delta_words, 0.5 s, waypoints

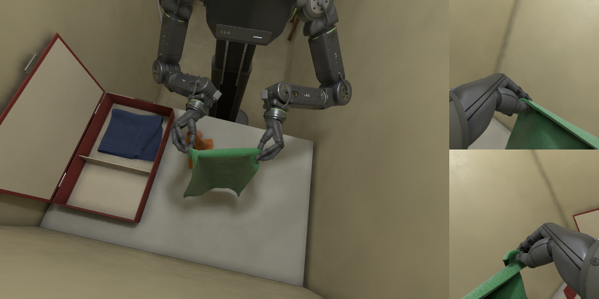R -44 596 224, 22 21 -95, -90 -34 -28, 1, tips 12 32 104, 19 45 106, 4 46 107, -10 38 102, -23 40 92. L 157 596 211, -67 37 -64, -60 24 76, 0, tips 10 -36 105, 19 -45 106, 2 -44 106, -10 -38 102, -23 -40 92. Base. Camera 1097, 9 93 35, 99 -10 0

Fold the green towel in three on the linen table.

R right 0 close 1t505536479i496475487m500487493r500500500l500500500 L right 0t508462477i496522489m502512493r500500500l500500500 B500500500
